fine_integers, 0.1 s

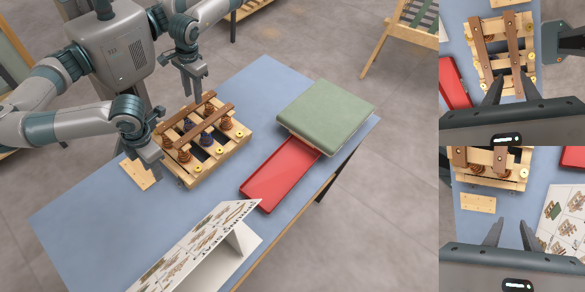R 644 -259 1062, 0 0 -100, 100 0 0, 44. L 512 23 1086, 0 0 -100, -100 0 0, 44. Base. Camera 1087 -395 1771, -42 39 -82, 70 71 -2
64400,-25909,106249,-22197,-22214,11,4423,51192,2344,108582,-22163,22260,-32,4448,0,0,0

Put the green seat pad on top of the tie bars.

64448,-25865,106218,-22196,-22214,28,4423,54551,7929,108004,-22156,22243,-22,4448,-3,-2,0
